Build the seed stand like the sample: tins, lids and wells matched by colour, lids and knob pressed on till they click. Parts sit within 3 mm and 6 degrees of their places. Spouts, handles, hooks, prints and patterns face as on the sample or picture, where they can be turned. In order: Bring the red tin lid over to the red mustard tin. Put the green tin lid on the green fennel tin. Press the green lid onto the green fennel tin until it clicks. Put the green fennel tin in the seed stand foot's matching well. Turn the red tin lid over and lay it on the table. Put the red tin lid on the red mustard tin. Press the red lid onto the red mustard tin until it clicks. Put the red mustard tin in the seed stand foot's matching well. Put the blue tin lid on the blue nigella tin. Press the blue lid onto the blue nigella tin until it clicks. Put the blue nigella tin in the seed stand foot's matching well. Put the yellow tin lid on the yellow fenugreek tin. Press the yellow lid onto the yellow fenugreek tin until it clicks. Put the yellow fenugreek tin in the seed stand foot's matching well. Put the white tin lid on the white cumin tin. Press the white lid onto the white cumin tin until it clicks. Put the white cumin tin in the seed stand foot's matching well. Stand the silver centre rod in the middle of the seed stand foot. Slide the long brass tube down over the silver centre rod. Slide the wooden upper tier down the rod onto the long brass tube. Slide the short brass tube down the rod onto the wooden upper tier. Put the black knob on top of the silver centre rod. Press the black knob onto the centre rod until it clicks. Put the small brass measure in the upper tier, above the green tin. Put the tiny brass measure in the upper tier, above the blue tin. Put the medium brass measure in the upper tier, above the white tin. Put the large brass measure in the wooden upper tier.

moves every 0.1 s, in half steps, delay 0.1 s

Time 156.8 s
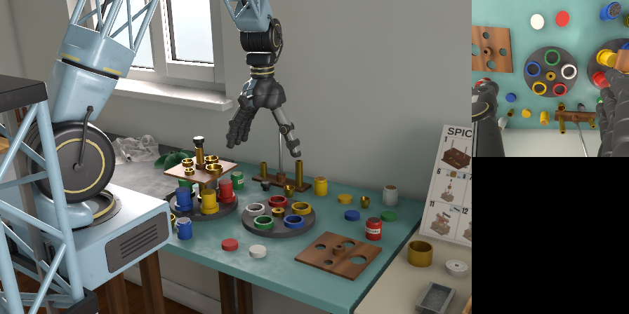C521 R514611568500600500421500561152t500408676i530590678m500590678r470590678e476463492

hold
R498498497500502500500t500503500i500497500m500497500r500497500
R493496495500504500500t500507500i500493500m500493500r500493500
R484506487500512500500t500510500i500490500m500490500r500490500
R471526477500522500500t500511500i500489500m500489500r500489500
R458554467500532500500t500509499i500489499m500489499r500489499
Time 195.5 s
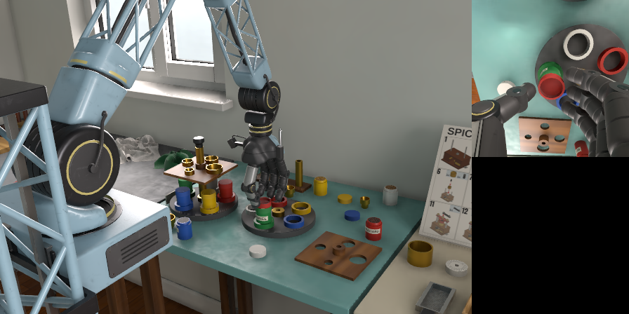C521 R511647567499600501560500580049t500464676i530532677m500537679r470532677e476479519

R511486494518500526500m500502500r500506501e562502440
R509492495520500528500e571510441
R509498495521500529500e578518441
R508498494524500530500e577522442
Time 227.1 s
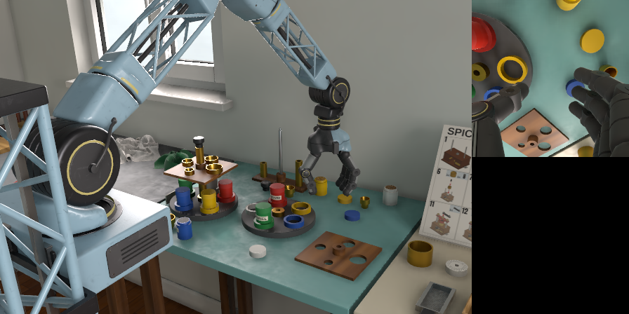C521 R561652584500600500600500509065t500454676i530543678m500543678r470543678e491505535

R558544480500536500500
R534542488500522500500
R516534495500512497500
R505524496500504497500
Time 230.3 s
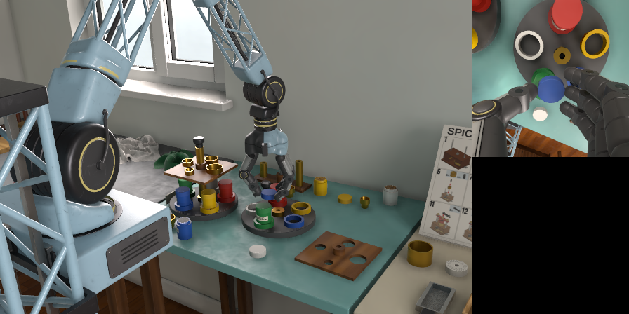C521 R512645570501600501600499490039t500469675i530528677m500532678r470527677e463481530

R365502482498470501500
R365508482498470501500
R364512483498474501500
R368516482498478501500
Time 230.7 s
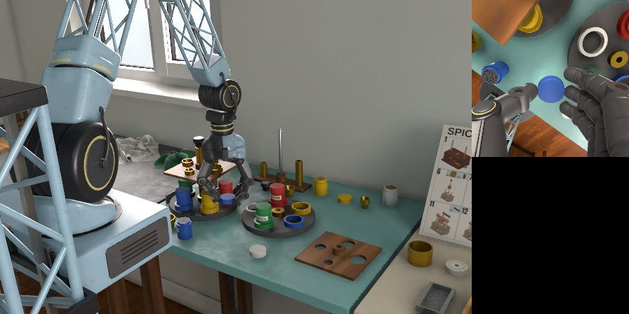C521 R484646567501600501599499511039t500469675i530528677m500532678r470527677e451474526

R377522483498484501500
R394528485498488501500
R429530490
R458524495
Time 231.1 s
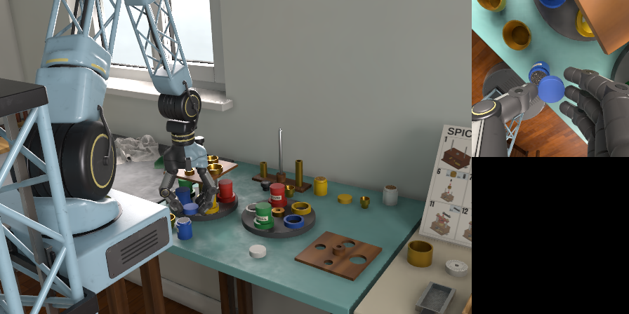C521 R460651564501600500597499522039t500469675i530528677m500532678r470527677e439473528

R483514498
hold
hold
R502500499501500502500
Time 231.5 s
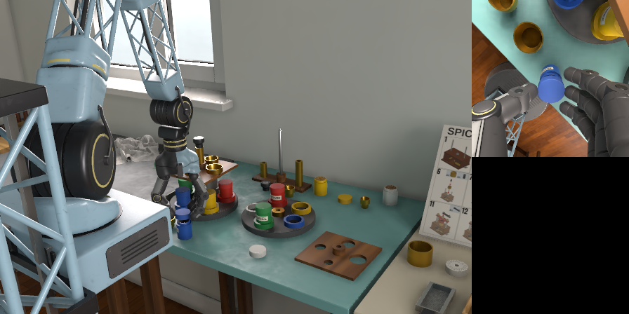C521 R456653563500600500598500522039t500469675i530528677m500532678r470527677e437475530

hold
hold
R498502501
R498506501
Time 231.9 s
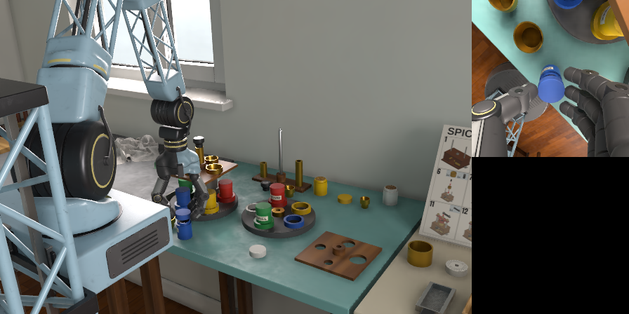C521 R457653563500600500598500522039t500469675i530528677m500532678r470527677e438475530

R500510503
R501512502
R500516500
R500516500
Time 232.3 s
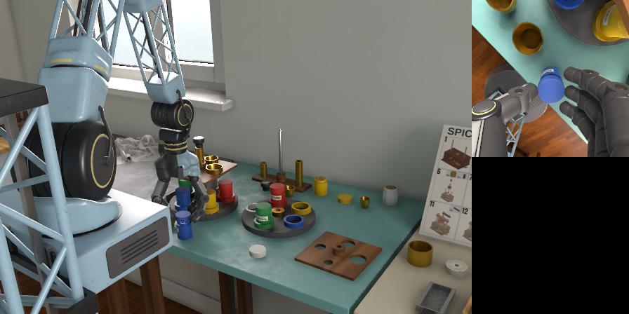C521 R456656564500600500598500522039t500469675i530528677m500532678r470527677e439476532

R500510500
hold
R499500498
hold
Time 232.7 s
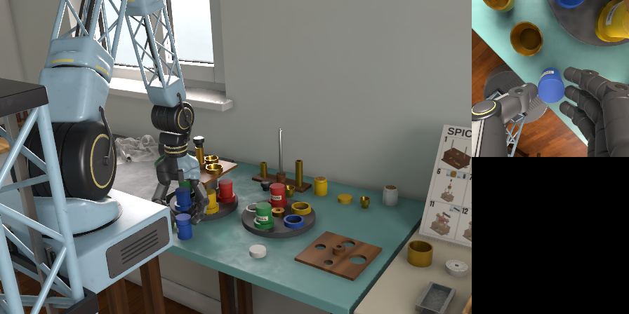C521 R456657564500600500598500522039t500469675i530528677m500532678r470527677e440478533

Rt500502500m500495499
Rt500501500m500498500
R502502499t500499500m500501500
R500500500i500501500r500501500
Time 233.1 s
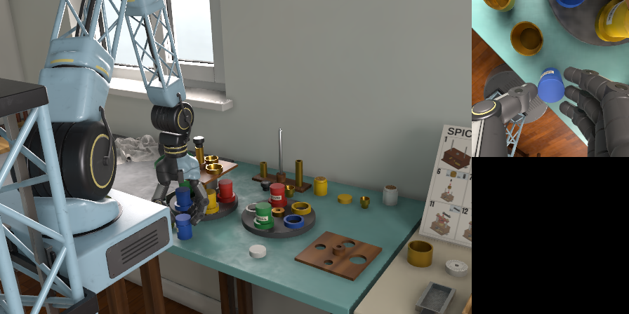C521 R456657563500600500598500522040t500468676i530528677m500532678r470527677e440478533

Rt500499500i500502500m500501500r500502500
R500496500t500499500m500501500
R502496499t500497500i500504500m500503500r500504500
R502486499t500495500i500506500m500505500r500507500
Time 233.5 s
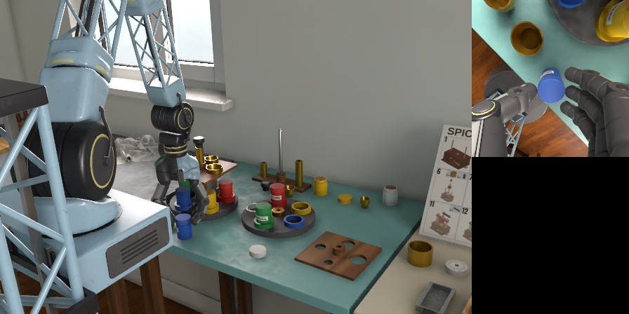C521 R456657563500600500598500522043t500467676i530529677m500533678r470529677e440478533

R503476500t500495500i500506501m500504500r500507501
R514476504t500496500m500501500
R529484508
R543492509
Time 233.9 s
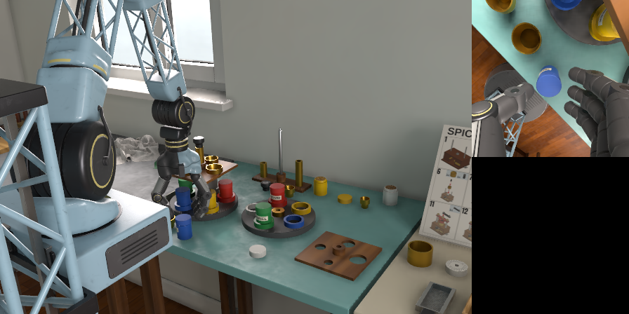C521 R458653564500600501598500522051t500462676i530535678m500537678r470535678e439475530

R545498508i500501500r500501500
R533508507
R515518503
R503522500
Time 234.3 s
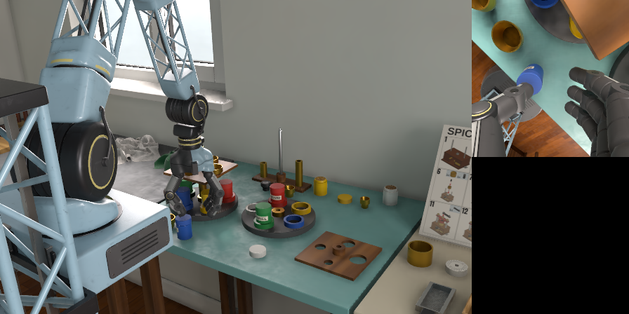C521 R466654565500600500598500522051t500462676i530536678m500537678r470536678e444476530

R499522498
R500530500
R500534500t500498502
R500534500
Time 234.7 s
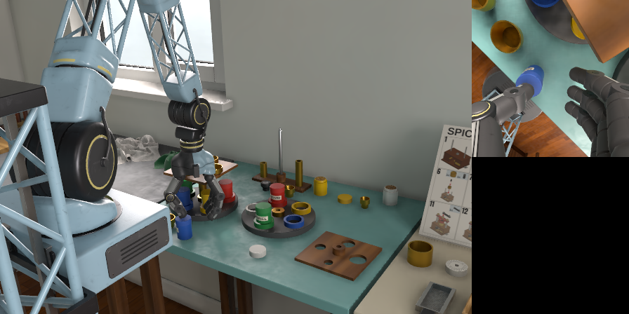C521 R465655565497600500597503522050t500463674i530536678m500537678r470536678e447477532

R500530500
R501516502t500496504
R500502500
R493492498t500496504
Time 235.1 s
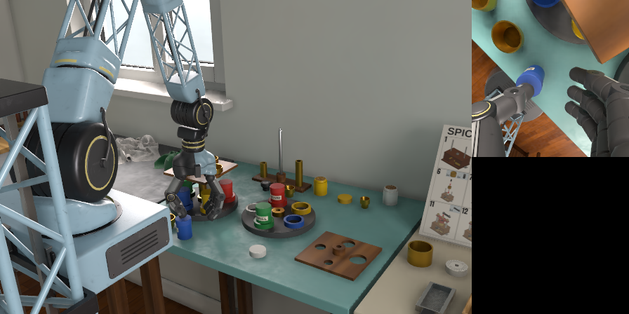C521 R466655565496600500597504522050t500463675i530536678m500537678r470536678e449478531

R481484495501500492500t500496503
R464486490
R453496489t500500499
R461514490t500502498
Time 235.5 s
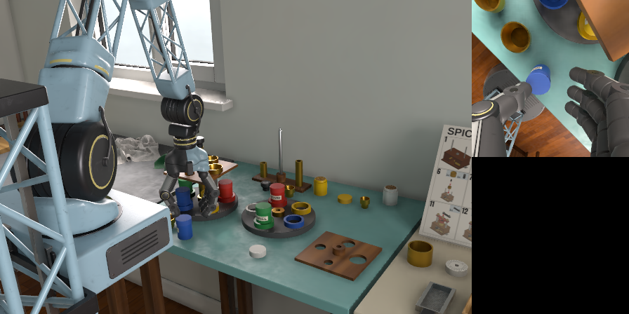C521 R461653564499600500597501522054t500459678i530536678m500537678r470536678e442475530

R479528496
R493534498
R497530500
R499518498
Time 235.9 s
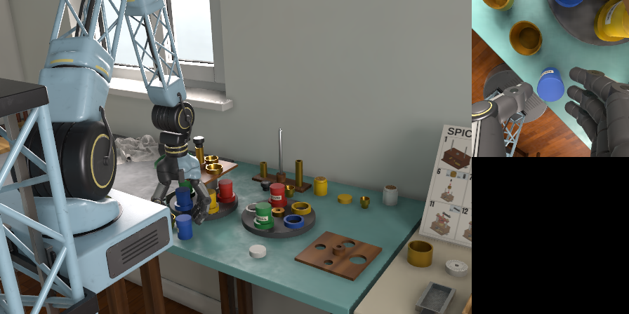C521 R457658563500600500597500522052t500461676i530536678m500537678r470536678e440478533

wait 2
R500500500
Rt500502500i500498500m500498500r500498500
Rt500506500i500495500m500494500r500495500
R503502500t500509500m500491500r500491500
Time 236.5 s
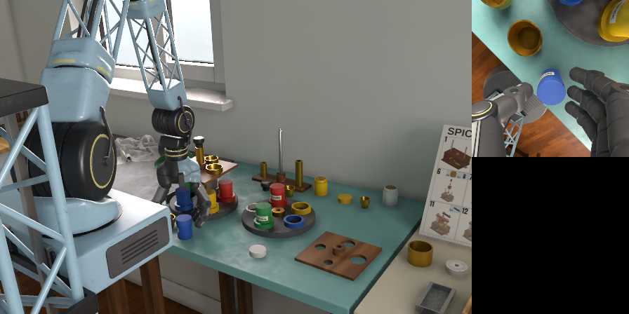C521 R457660563500600500597500522052t500461676i530536678m500536678r470536678e441479535

Rt500506500i500495500m500495500r500495500
R500500500t500506500i500495500m500495500r500495500
Rt500500499i500495500m500500499r500496500
R500498500t500507498i500498499m500496499r500497499
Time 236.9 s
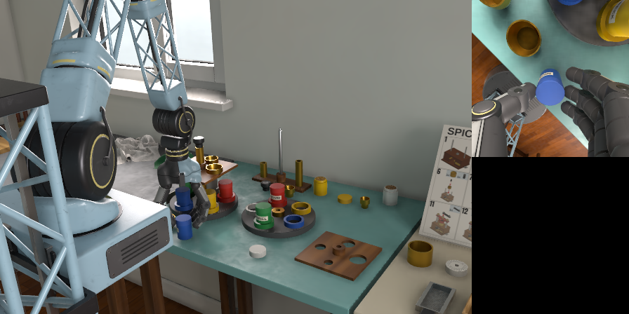C521 R457660563500600500597500522040t500467676i530530678m500531678r470529678e441479535

R507488499500498500500t500519494i500493498m500489497r500492498
R516474500500494500500t500529489i500488496m500483495r500487496
R537458501500484500500t500527489i500488496m500481494r500488496
R561448503500472500500t500519493i500493498m500477494r500493498
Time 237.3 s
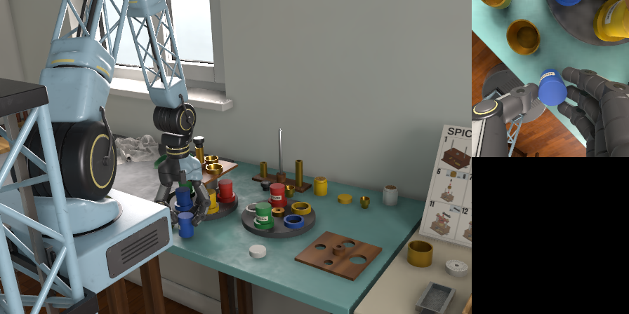C521 R458657563500600500597500524037t500474675i530523676m500534679r470521676e441478533

R588440504500460500500t500510497i500500501m500480496r500500501
R608438504500452500500t500507499i500502502m500481497r500504502
R618444504500446500500t500506499i500503501m500482496
R622452503502444499500t500504499i500504501m500484496r500504501
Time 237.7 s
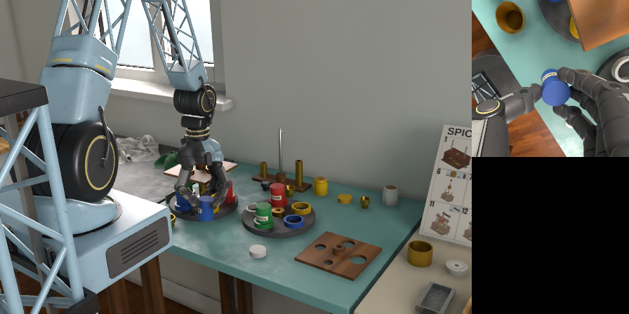C521 R474646564500600500587500549037t500476674i530518676m500537679r470516675e449471523

R623458504502444499500t500502500i500505501m500486497r500504501
R623466504502444499500t500501500i500505501m500488497r500505501
R623478504500444500500t500501500m500489498r500504501
R623490504502444499500m500489498
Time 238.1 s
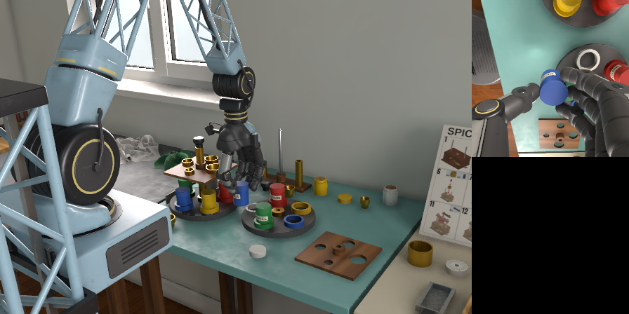C521 R499637565500600501561499579038t500473676i530523677m500534679r470521677e464470513

R619506505502446499500t500504498m500487497r500501500
R608524504502450499500t500507498i500499500m500487497r500499500
R584542503502462499500t500509498i500498500m500487497r500498500
R558554502502474499500t500511497i500497500m500487497r500497500
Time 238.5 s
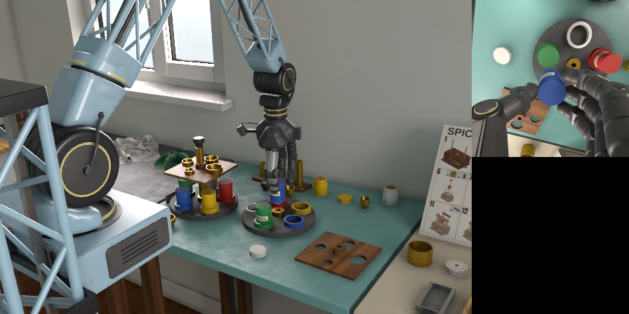C521 R524638566500600501527499596038t500470676i530525677m500532679r470523677e481476510

R530550502502486499500
R513542500502494499500t500510497m500488497
R503524500502498499500t500507498i500501500m500489497r500501500
Rt500505498i500502500r500502500
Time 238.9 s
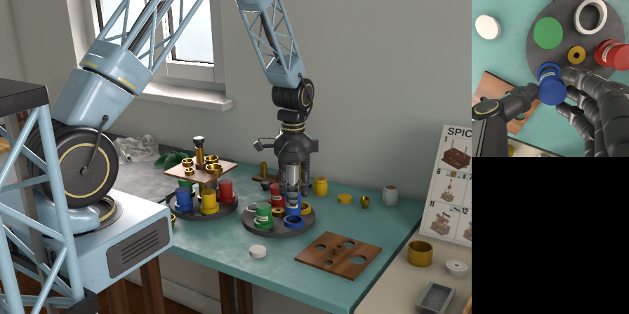C521 R532648566499600502514498599037t500471676i530522677m500532679r470521677e491484512

Rt500504499m500490498
Ri500502500r500502500
Rt500506499i500501500m500488497r500501500
R500502497500498500500t500509498i500499500m500487497r500499500
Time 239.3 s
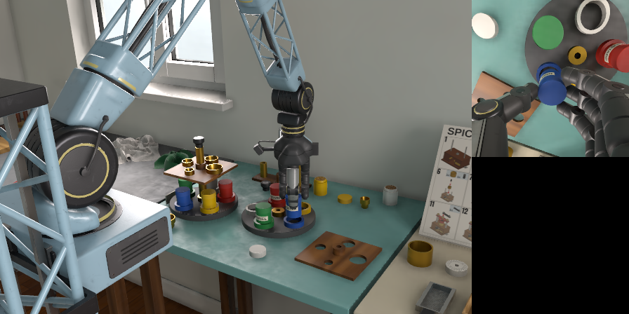C521 R532649566500600502514498599038t500471676i530524677m500532679r470522677e492485512

R499504496500494500500i500498500m500487497
R498508497500494500500
R499512498t500508498m500489497
R498516501t500506498i500501500
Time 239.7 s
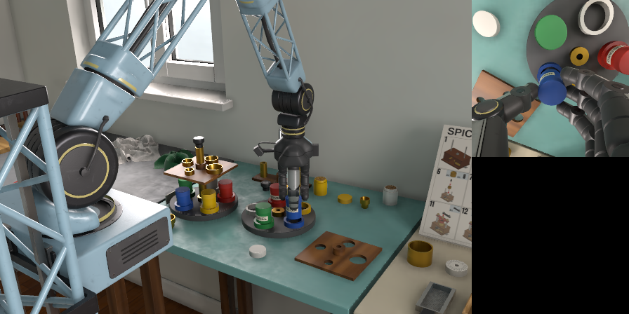C521 R532650565500600502511498599038t500471676i530523677m500532679r470522677e492485512

R501520502t500505498m500490497r500501500
R500520500t500504499i500502501m500490498
R500520500i500501500
R500512500t500507498m500488497
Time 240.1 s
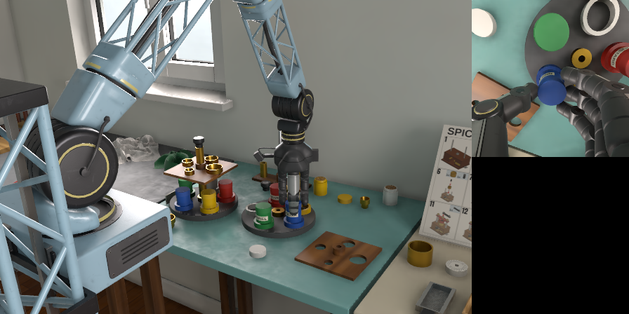C521 R532654566500600502510498599038t500470676i530523677m500532679r470522677e494488514

R500506500t500508498i500499500r500499500
Ri500499500
Rm500488497
Rt500507498m500490498
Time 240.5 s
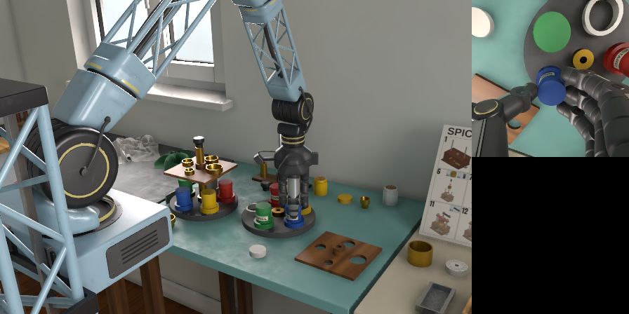C521 R532655566500600502511498599038t500470676i530523677m500531679r470521677e494489515

Rt500503499m500496499
R500502500t500499500i500501500m500501500r500501500
hold
Rt500499500i500502500m500501500r500502500
Rt500499500i500502500r500502500
Rt500497500i500503500m500502500r500503500
Rt500494500i500508501m500506500r500508501
Rt500490500i500511501m500508500r500513501
Rt500489500i500514501m500510500r500515501
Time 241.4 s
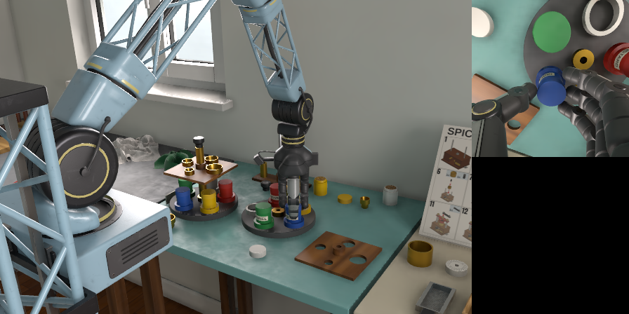C521 R532656566500600502511498599045t500467676i530527677m500535679r470525677e495489515

Rt500490499i500512500m500508499r500514500
Rt500494500m500505499r500509500
Rm500501499
Ri500502500m500499500
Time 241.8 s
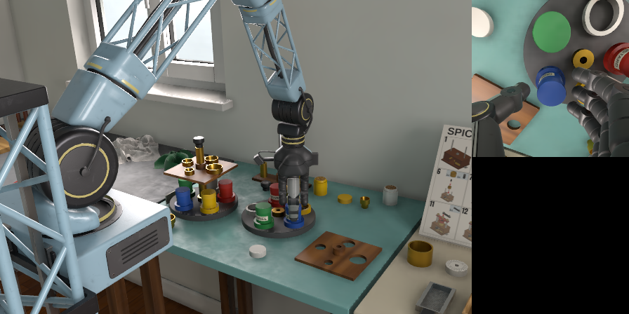C521 R532656566500600502511498599065t500456676i530541678m500545678r470541678e495489515

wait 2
R500498500
R500488500
R503476500
R510464510500504500500
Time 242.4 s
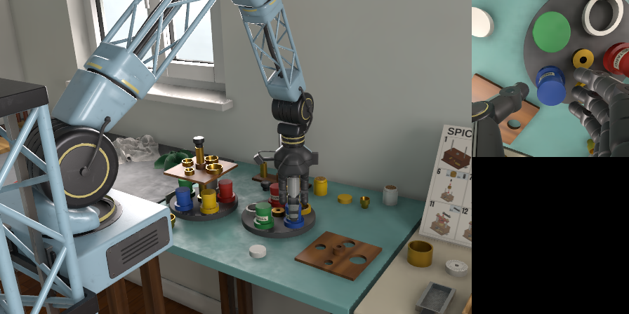C521 R532655566500600502511498599066t500455676i530543678m500544678r470543678e494488514

R522456521500508500500
R538462539500514500500
R555474551498520501500
R572496565498526501500
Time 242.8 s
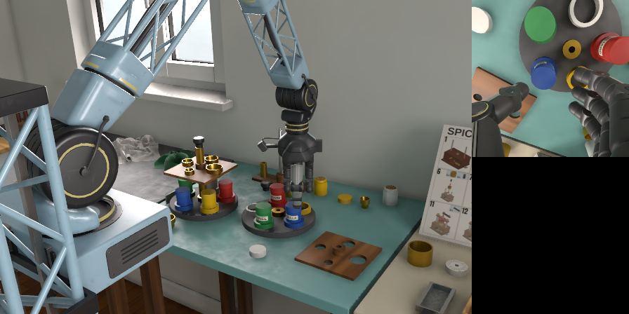C521 R536647570500600503516497599065t500455676i530543678m500544678r470543678e492486513

R584512577497530500500
R586528583499530498500
R586538583499530498500
R583546579502530499500
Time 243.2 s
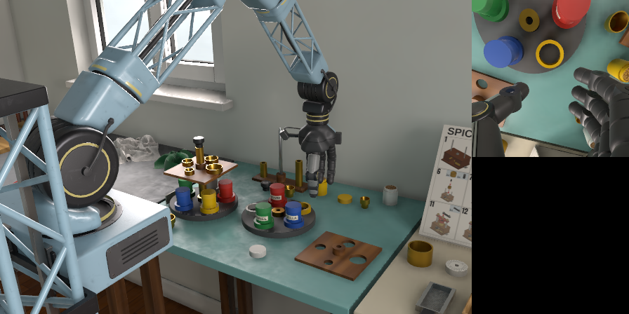C521 R552648585500600501535500594065t500455676i530543678m500544678r470543678e498498523

R581550576502530499500
R572550568500528497500
R562548558500522497500
R542540541500516497500
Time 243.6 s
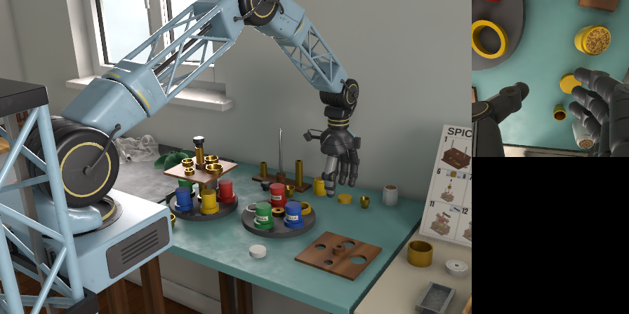C521 R569658600499600500554501584065t500455676i530543678m500544678r470543678e505519534

R526528523502510499500
R510516510
R504506502
hold
